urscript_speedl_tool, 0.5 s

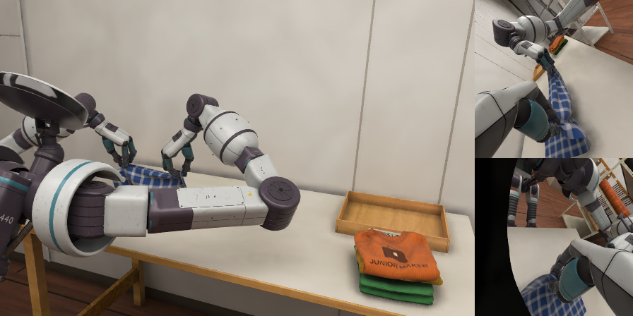R -183 504 1426, 13 95 28, -95 20 -25, 0, tips 21 51 150, 30 69 153, 6 66 152. L -412 503 1529, 13 95 27, -97 7 22, 0, tips 21 -47 154, 29 -65 156, 5 -61 155. Base. Camera 1487, 1 30 96, 100 -3 0

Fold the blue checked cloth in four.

speedl(in_tool([0.021, 0.018, 0.014, -0.03, 0.06, 0.01]), a=5) # right
rq_move(255) # right
set_thumb([0.000, 0.000, 0.000]) # right
set_index([0.000, 0.000, 0.000]) # right
set_middle([0.000, 0.000, 0.000]) # right
speedl(in_tool([0.026, 0.005, 0.014, -0.01, 0.06, 0.00]), a=5) # left
rq_move(255) # left
set_thumb([0.000, 0.000, 0.000]) # left
set_index([0.000, 0.000, 0.000]) # left
set_middle([0.000, 0.000, 0.000]) # left
set_base([0.000, 0.000, 0.000])
